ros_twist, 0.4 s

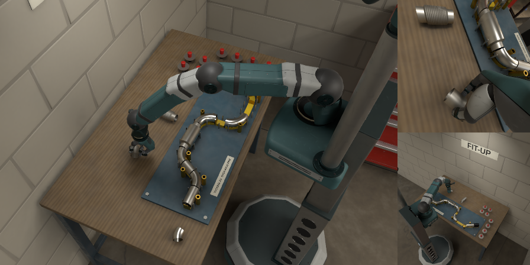R 627 307 897, 46 39 -80, -61 -51 -60, 18, tips 15 23 124, 15 68 125, 7 44 68. Base. Camera -69 853 2162, 34 -49 -80, -82 -57 0

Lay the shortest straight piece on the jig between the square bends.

twist: {linear: {x: -0.038, y: -0.065, z: 0.146}, angular: {x: -0.01, y: 0.01, z: 0.25}}
gripper: {position: 0.003}
thumb: {thumb_x: 0.000, thumb_y: 0.000, thumb_z: 0.000}
index: {index_x: 0.000, index_y: 0.000, index_z: 0.000}
middle: {middle_x: 0.000, middle_y: 0.000, middle_z: -0.004}
cmd_vel: {linear: {x: 0.000, y: 0.000}, angular: {z: 0.000}}
